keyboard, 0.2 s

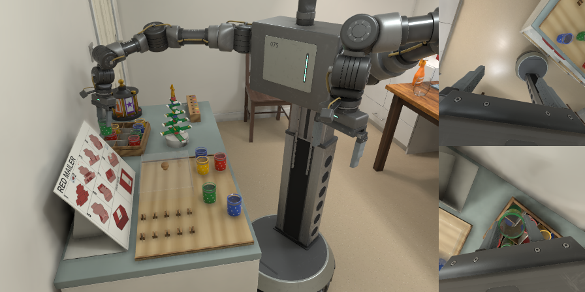R -515 642 1265, -12 98 -17, -80 0 60, 49. L 288 443 694, 0 100 0, -55 0 84, 110. Base. Camera 801, -1 52 85, 100 1 0

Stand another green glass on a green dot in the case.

R> a1 f6 w2 x6
